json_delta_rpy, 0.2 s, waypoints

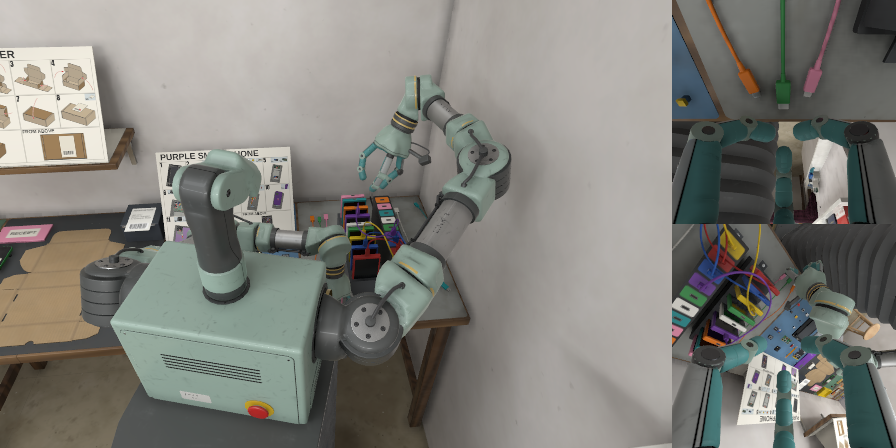R 533 -180 365, -24 34 -91, -49 77 42, 44, tips 0 -30 147, 26 15 146, -26 15 146. L 345 -115 31, -23 -7 -97, 71 -70 -12, 22, tips 0 20 133, 16 -9 132, -16 -10 132. Base. Camera -369 -225 1002, 75 11 -66, 17 -99 2

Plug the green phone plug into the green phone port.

{"right": {"position": {"x": 0.0, "y": 0.1, "z": -0.1}, "thumb": {"thumb_x": 0.0, "thumb_y": 0.1, "thumb_z": 0.0}, "index": {"index_x": 0.4, "index_y": 0.1, "index_z": 0.1}, "middle": {"middle_x": -0.4, "middle_y": 0.1, "middle_z": 0.1}}, "left": {"position": {"x": -2.6, "y": 0.5, "z": -27.5}, "rotation": {"roll": 0.0, "pitch": 0.0, "yaw": 0.2}, "grip": 0.15, "thumb": {"thumb_x": 0.0, "thumb_y": -0.4, "thumb_z": 0.0}, "index": {"index_x": 0.5, "index_y": -0.3, "index_z": 0.0}, "middle": {"middle_x": 0.3, "middle_y": 0.3, "middle_z": 0.1}}}
